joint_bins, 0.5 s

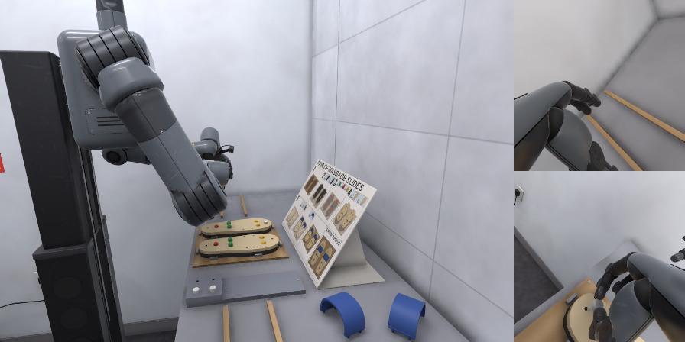R joints 25 17 -81 104 36 -52 -14, 254 178 79, -1 3 -100, -16 99 4, 2, tips 17 32 107, 25 57 110, 6 44 64, -13 42 57. L joints -28 30 -10 128 -13 -86 79, 359 401 158, -1 0 -100, -47 -88 0, 96, tips 16 13 122, 29 -106 123, 6 -107 125, -13 -40 67. Torso joints 817. Base. Camera 174 -812 479, 26 94 -23, 96 -27 -3

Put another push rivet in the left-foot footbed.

125 116 127 108 122 137 131 0 128 128 128 128 128 128 128 128 128 128 128 128 128 128 128 128 128 128 128 255 128 128 128 128 128 128 128 128 128 128 128 128 128 128 128 128
